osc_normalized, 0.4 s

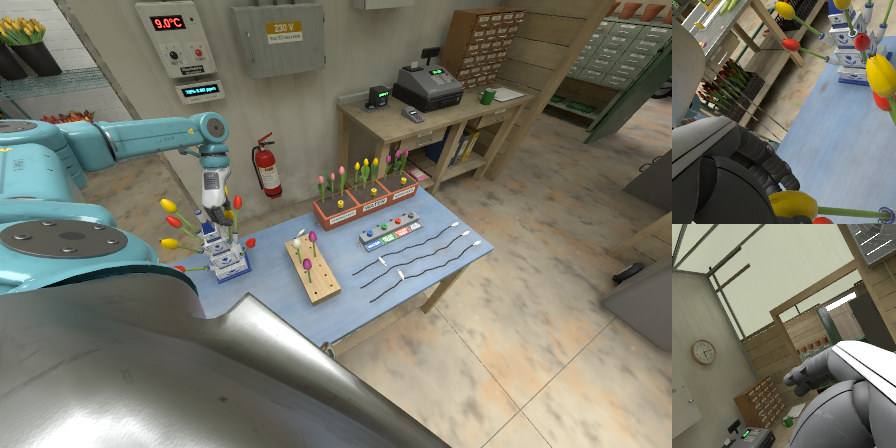R 435 -153 854, 57 79 -22, 81 -51 27, 96, tips 15 -12 123, 21 106 124, 4 106 125. L 266 537 327, 11 10 -99, 76 63 15, 20, tips 15 -28 124, 22 -64 125, 4 -63 125. Base. Head 34 49. Camera 83 44 778, 55 37 -75, 56 -83 0

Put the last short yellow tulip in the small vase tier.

[0.000, 0.000, 0.000, 0.000, 0.000, 0.000, -1.00, 0.000, 0.000, 0.000, 0.000, 0.000, 0.000, 0.000, 0.000, 0.000, -0.016, 0.046, -0.130, 0.000, 0.000, 0.000, 0.88, 0.000, 0.000, 0.000, 0.000, 0.000, 0.000, 0.000, 0.000, 0.000, 0.000, 0.000, 0.000, 0.000, 0.000]
